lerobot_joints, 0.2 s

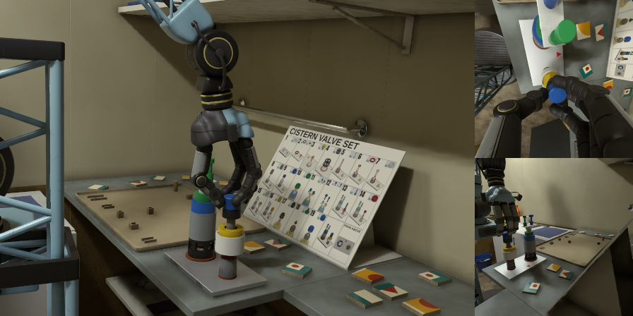R joints 53 3 -38 133 3 34 -3, 58 -473 184, 0 -19 -98, 0 -98 19, 29, tips 0 -20 175, 30 5 172, 0 32 180, -30 3 172. Torso joints 499. Base. Camera -818 -86 447, 89 -41 -19, -40 -91 6
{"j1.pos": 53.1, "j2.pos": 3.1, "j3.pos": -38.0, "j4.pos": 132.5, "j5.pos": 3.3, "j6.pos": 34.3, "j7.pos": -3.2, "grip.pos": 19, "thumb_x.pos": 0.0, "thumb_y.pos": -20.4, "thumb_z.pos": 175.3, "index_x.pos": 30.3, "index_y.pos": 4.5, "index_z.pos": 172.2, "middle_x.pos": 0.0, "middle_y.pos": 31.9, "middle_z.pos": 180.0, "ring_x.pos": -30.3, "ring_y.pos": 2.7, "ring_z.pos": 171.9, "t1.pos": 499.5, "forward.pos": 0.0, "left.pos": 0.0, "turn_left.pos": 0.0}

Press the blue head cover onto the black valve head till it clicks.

{"j1.pos": 53.3, "j2.pos": 3.4, "j3.pos": -38.0, "j4.pos": 132.7, "j5.pos": 3.7, "j6.pos": 33.8, "j7.pos": -3.7, "grip.pos": 9, "thumb_x.pos": 0.0, "thumb_y.pos": 0.4, "thumb_z.pos": 166.8, "index_x.pos": 30.3, "index_y.pos": 4.4, "index_z.pos": 172.1, "middle_x.pos": 0.0, "middle_y.pos": -6.3, "middle_z.pos": 165.3, "ring_x.pos": -30.3, "ring_y.pos": 2.5, "ring_z.pos": 171.8, "t1.pos": 499.3, "forward.pos": 0.0, "left.pos": -0.1, "turn_left.pos": 0.0}
